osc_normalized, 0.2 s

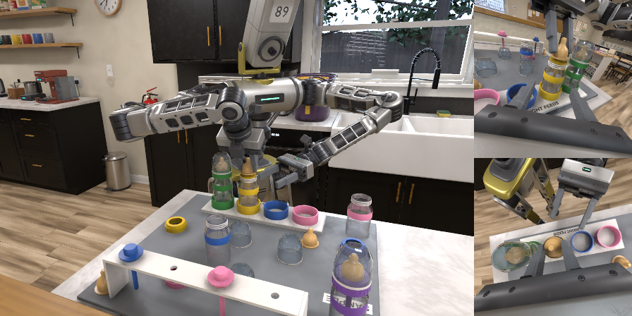R 335 -209 154, -32 36 -88, 74 67 0, 31. L 324 -128 94, 13 -98 -17, -99 -14 0, 68. Base. Camera 1025 -578 450, -85 42 -33, 45 90 -2

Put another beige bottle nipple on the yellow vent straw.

[0.001, 0.000, -0.034, 0.000, 0.000, 0.000, 0.18, 0.000, 0.000, 0.000, 0.000, 0.000, 0.000, -0.23, 0.000, 0.000, 0.000]
